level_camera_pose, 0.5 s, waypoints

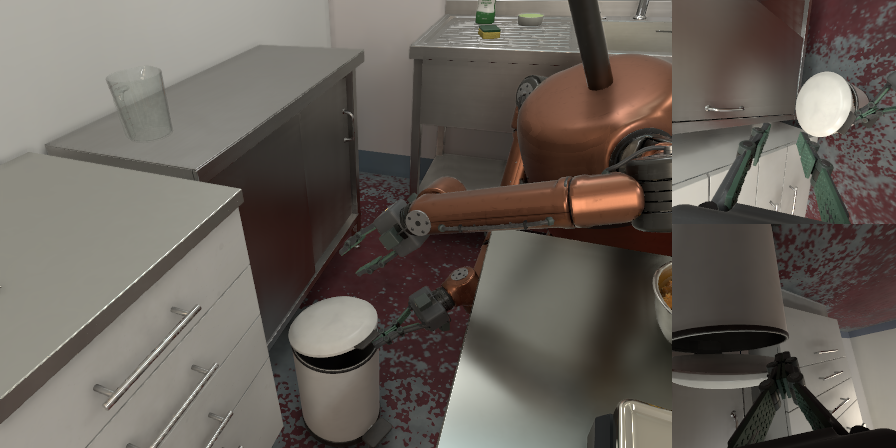R 58 916 820, -87 39 -31, 38 10 -92, 0. L 9 640 815, -61 72 33, 59 69 -42, 48. Camera 1316, -3 56 83, 100 6 0
R515729455413539469538510408000 L502660454439572533559569458048

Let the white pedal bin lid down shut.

R517747452415542468539510409000
